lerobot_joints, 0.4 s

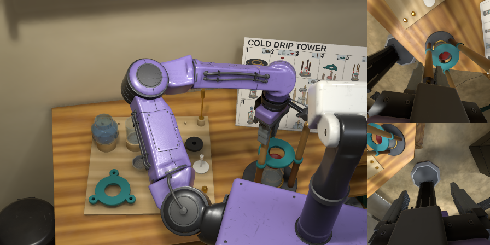R joints 146 42 68 122 101 104 -142, 342 -109 409, 0 0 -100, 0 -100 0, 94. L joints 124 39 62 110 -39 -93 155, 456 130 281, 0 1 -100, 91 -42 0, 29. Torso joints 813. Base. Camera -529 100 1377, 65 17 -74, 28 -96 2
{"right_j1.pos": 146.3, "right_j2.pos": 41.5, "right_j3.pos": 68.4, "right_j4.pos": 121.7, "right_j5.pos": 101.2, "right_j6.pos": 104.3, "right_j7.pos": -142.3, "right_grip.pos": 100, "left_j1.pos": 123.9, "left_j2.pos": 38.7, "left_j3.pos": 62.2, "left_j4.pos": 110.0, "left_j5.pos": -39.3, "left_j6.pos": -92.6, "left_j7.pos": 155.2, "left_grip.pos": 31, "t1.pos": 813.0, "forward.pos": 0.0, "left.pos": 0.0, "turn_left.pos": 0.0}

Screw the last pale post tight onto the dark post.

{"right_j1.pos": 146.4, "right_j2.pos": 41.6, "right_j3.pos": 68.4, "right_j4.pos": 121.7, "right_j5.pos": 101.1, "right_j6.pos": 104.3, "right_j7.pos": -142.3, "right_grip.pos": 100, "left_j1.pos": 124.0, "left_j2.pos": 38.6, "left_j3.pos": 62.1, "left_j4.pos": 110.0, "left_j5.pos": -39.3, "left_j6.pos": -92.5, "left_j7.pos": 155.3, "left_grip.pos": 14, "t1.pos": 813.0, "forward.pos": 0.0, "left.pos": 0.0, "turn_left.pos": 0.0}
